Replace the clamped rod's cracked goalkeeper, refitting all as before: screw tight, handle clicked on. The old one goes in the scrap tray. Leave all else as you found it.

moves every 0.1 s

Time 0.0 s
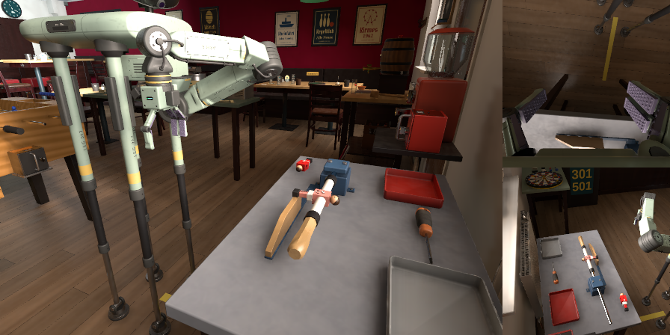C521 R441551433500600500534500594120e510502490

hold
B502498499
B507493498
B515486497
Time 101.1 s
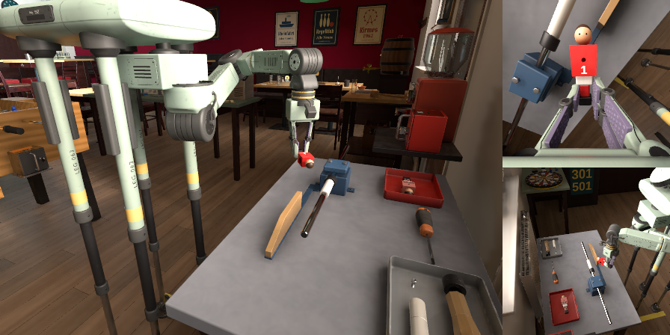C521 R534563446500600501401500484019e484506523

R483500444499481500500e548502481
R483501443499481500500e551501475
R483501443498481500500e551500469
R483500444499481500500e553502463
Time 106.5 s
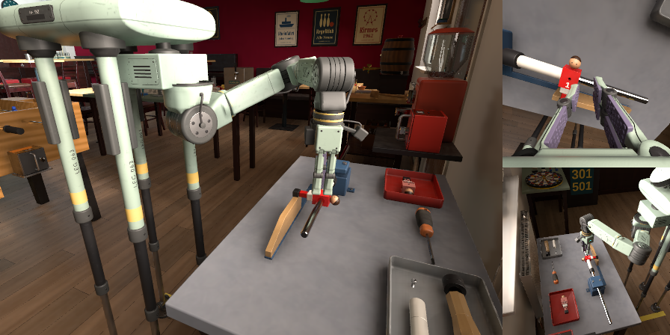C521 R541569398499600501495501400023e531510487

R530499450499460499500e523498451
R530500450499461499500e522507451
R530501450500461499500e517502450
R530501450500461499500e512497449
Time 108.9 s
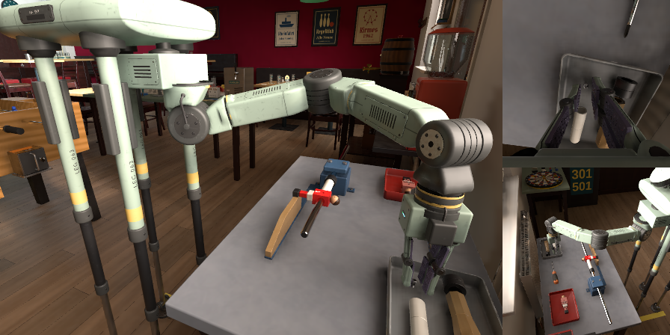C521 R571590347500600500597500476018e544519433

hold
R500500500500500500489
hold
hold
hold
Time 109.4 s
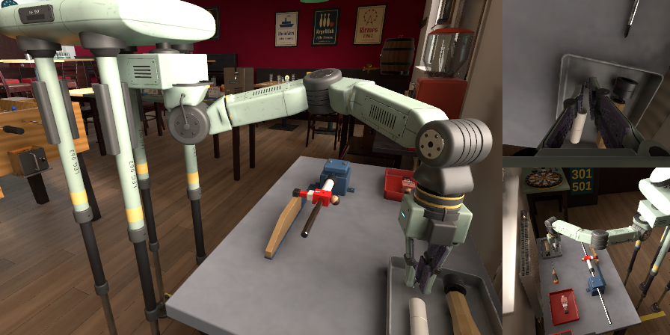C521 R571590347500600500597500476008e544519433

hold
hold
R500492500500500500497
R500482501
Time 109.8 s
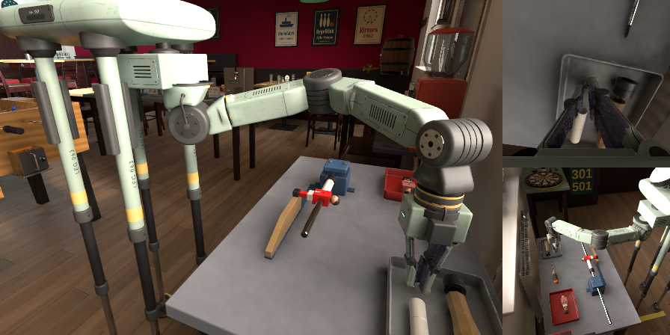C521 R570589347500600500597500476008e544518433

R499467503
R496459508500501500500
R490459520500502500500
R485468532500502501500e495482535
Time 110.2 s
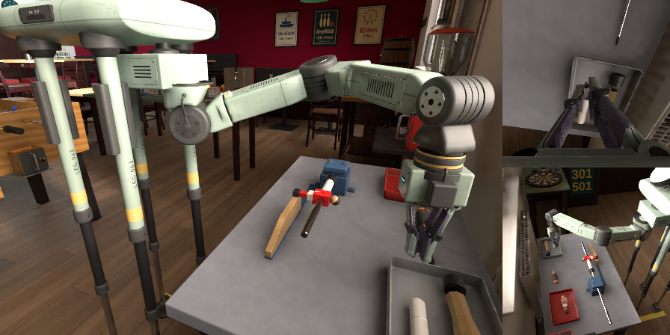C521 R568573351500600500597500474007e542510438

R481481542500503501500e495487545
R477492548500504500500e493489551
R475499552501504500500e493499554
R476501551501503501500e494511552
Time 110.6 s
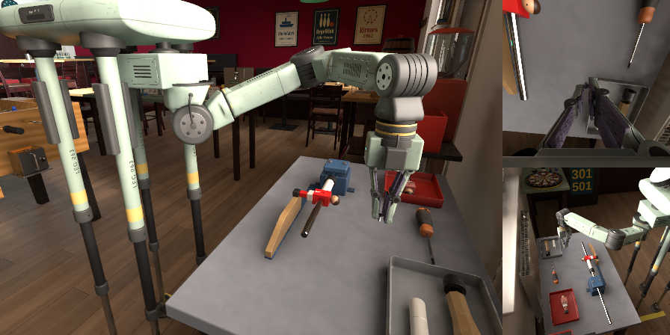C521 R559568371501600499595499470007e540506459

R476502551501503501500e490510552
R476502551500504501500
R475502551500504501500
R477502548501503501500
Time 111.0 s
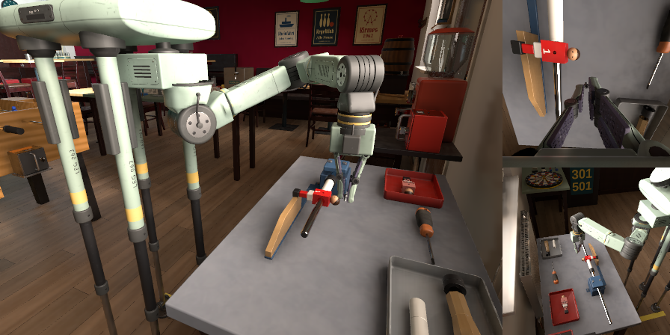C521 R549568392501600499594499465007e533508482

R480502541501503501500
R484502533
R491504518
R496506508501501501500
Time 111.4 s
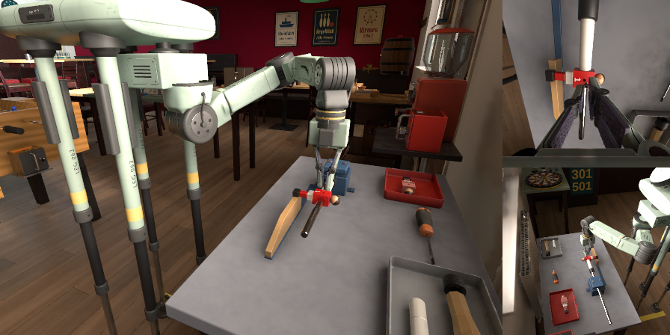C521 R542569406501600499593499462007e525509495

R499505502
hold
hold
hold
R500501499
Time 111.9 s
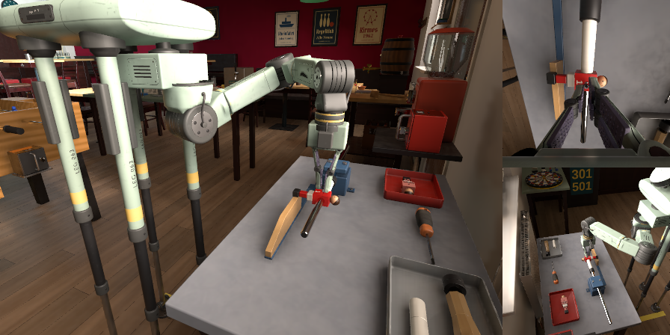C521 R542570406500600500592500461007e525509495

hold
R500503500
R500505500
hold
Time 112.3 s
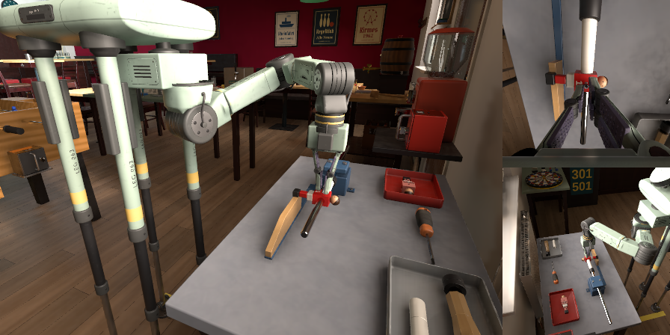C521 R542572406500600500592500461007e525510495

R500501500
R500500500
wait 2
R500503500
R500505500499504500500
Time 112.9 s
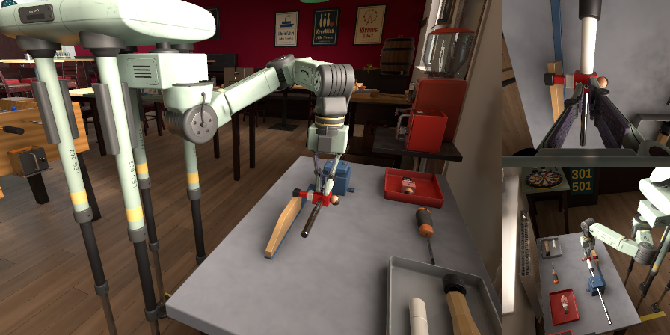C521 R542573406500600500592500461007e526510495

R499504501499524500500e503515504
R498502502500547500500e506522503
R498502502500560500500
R498502503500561500500
